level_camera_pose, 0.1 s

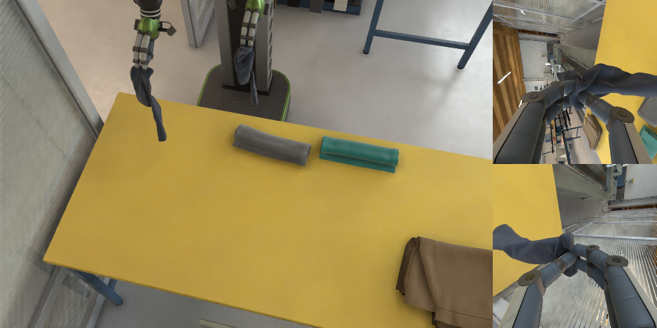R -348 1096 932, -20 47 -86, -11 -88 -46, 0, tips 0 -7 145, 12 6 147, -12 6 147. L -32 1086 1003, -22 31 -93, 7 95 30, 0, tips 0 10 145, 12 -5 147, -12 -5 147. Base. Camera 2328, -3 88 47, 100 3 0
R413774483480547414489412454000t500500500i500500500m500500500 L492772501478531407507595530000t500500500i500500500m500500500 B500500500

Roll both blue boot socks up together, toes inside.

Rt500516492i500486493m500488495 Lt500483492i500513493m500514494
